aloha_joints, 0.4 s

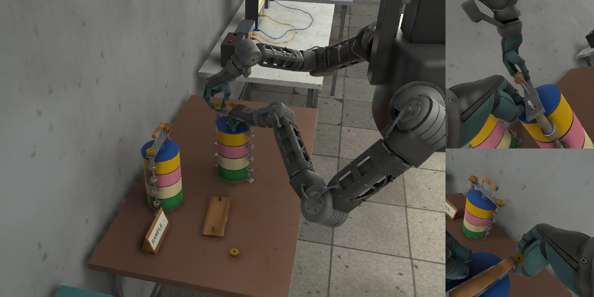R joints 32 46 -29 112 36 -81 35, 568 -266 276, 0 0 -100, 100 2 0, 20, tips 16 29 124, 24 65 125, 6 64 126, -11 43 56. L joints 36 7 -67 101 -8 -57 50, 504 -177 239, 39 -27 -88, -75 46 -48, 0, tips 18 -51 119, 24 -55 127, 6 -43 120, -10 -42 59. Torso joints 409. Base. Camera 430 1193 1125, 7 -81 -58, -100 -8 -1
[0.625, 0.125, -1.169, 1.755, -0.141, -0.999, 0.869, 0.00, 0.018, -0.051, 0.119, 0.024, -0.055, 0.127, 0.006, -0.043, 0.120, -0.010, -0.042, 0.059, 0.552, 0.800, -0.505, 1.953, 0.634, -1.422, 0.609, 0.21, 0.016, 0.029, 0.124, 0.024, 0.065, 0.125, 0.006, 0.064, 0.126, -0.011, 0.043, 0.056, 0.409, 0.000, 0.000, 0.000]

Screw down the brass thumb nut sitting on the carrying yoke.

[0.621, 0.125, -1.179, 1.733, -0.142, -1.008, 0.863, 0.00, 0.020, -0.077, 0.104, 0.018, -0.030, 0.115, 0.004, -0.033, 0.114, -0.010, -0.043, 0.056, 0.559, 0.852, -0.490, 1.901, 0.870, -1.297, 0.268, 0.27, 0.016, 0.026, 0.124, 0.024, 0.068, 0.126, 0.006, 0.067, 0.126, -0.010, 0.043, 0.056, 0.408, 0.000, 0.000, 0.000]
